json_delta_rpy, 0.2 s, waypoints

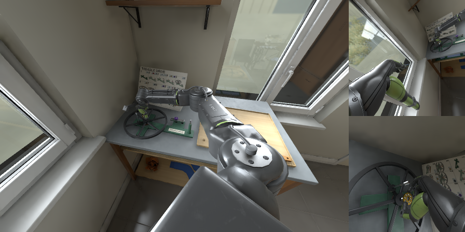R 618 -358 86, -13 -11 -99, 98 -17 -11, 17, tips 17 24 107, 17 67 107, 6 45 64, -10 43 58, -21 41 52. L 206 271 499, 24 -11 -97, -87 43 -26, 96, tips 15 12 123, 21 -106 124, 4 -106 125, -13 -107 122, -28 -104 102. Base. Head -48 42. Camera 77 -61 616, 50 -55 -67, -74 -67 0

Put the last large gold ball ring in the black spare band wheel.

{"right": {"position": {"x": -0.4, "y": 0.3, "z": -2.2}, "rotation": {"roll": 0.0, "pitch": 0.1, "yaw": 0.0}, "grip": 0.02, "thumb": {"thumb_x": -0.1, "thumb_y": 3.5, "thumb_z": -1.6}, "index": {"index_x": 0.7, "index_y": -4.5, "index_z": -1.8}, "middle": {"middle_x": 0.0, "middle_y": 0.0, "middle_z": -0.1}, "ring": {"ring_x": -0.1, "ring_y": 0.3, "ring_z": -0.1}, "little": {"little_x": 0.5, "little_y": 0.0, "little_z": -0.1}}, "left": {"position": {"x": 0.3, "y": -0.2, "z": 0.0}, "rotation": {"roll": 0.1, "pitch": 0.0, "yaw": 0.0}}}
